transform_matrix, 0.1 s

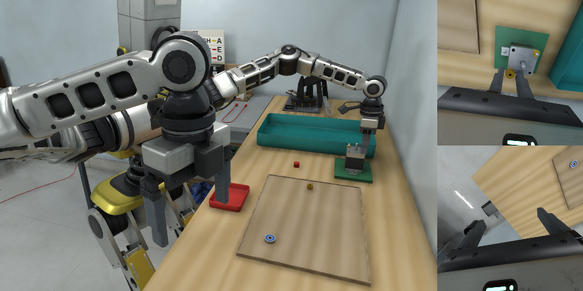R 462 -257 1099, 0 0 -100, 0 100 0, 110. L 460 531 906, 1 0 -100, -29 96 0, 26. Base. Camera 732 -503 1369, -60 68 -42, 75 66 -3
right matrix: -1.000 0.000 0.000 0.462 0.000 1.000 0.000 -0.257 0.000 0.000 -1.000 1.099; gripper: 0.110
left matrix: -0.958 -0.286 0.007 0.460 -0.286 0.958 0.001 0.531 -0.007 -0.001 -1.000 0.906; gripper: 0.026
base: 0.000 0.000 0.000

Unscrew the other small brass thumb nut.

left matrix: -0.973 0.231 0.006 0.459 0.231 0.973 -0.003 0.531 -0.007 -0.001 -1.000 0.906
